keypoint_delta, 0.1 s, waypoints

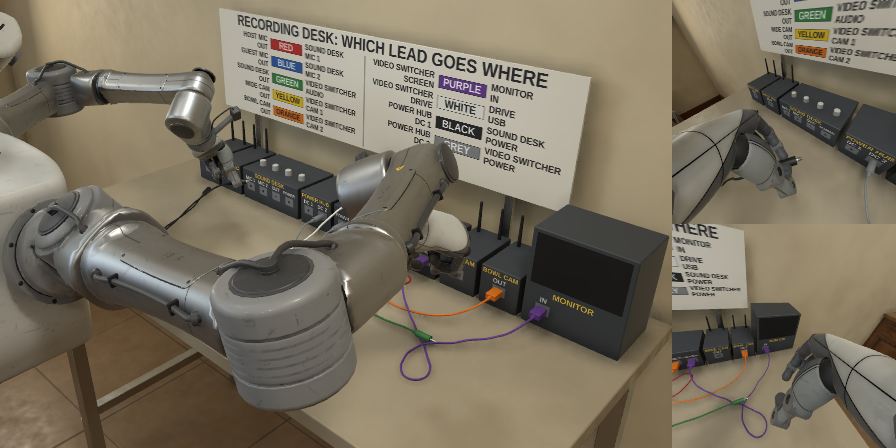R 140 518 875, -6 91 42, 99 0 12, 10, tips 17 32 122, 18 69 124, 7 47 80, -11 43 71. L -220 612 1398, 44 90 0, 28 -14 -95, 0, tips 18 -39 122, 19 -61 123, 7 -48 68, -11 -47 60. Base. Camera 1609, 0 45 89, 100 0 0

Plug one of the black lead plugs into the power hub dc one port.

R499499501496501499505501500t500500500m500500500r500500500 L512510497504499505501499504t501491497i501509495m500501500r500501500 B500499500
